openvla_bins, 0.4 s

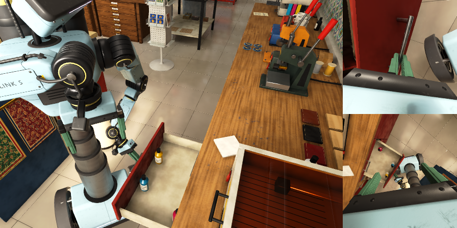R -181 65 548, -1 76 66, -91 26 -31, 110. L -180 252 1203, 62 75 23, -67 35 65, 10. Camera 1585, 1 -76 -65

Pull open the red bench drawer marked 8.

128 128 128 128 128 128 255 119 126 130 128 128 127 0
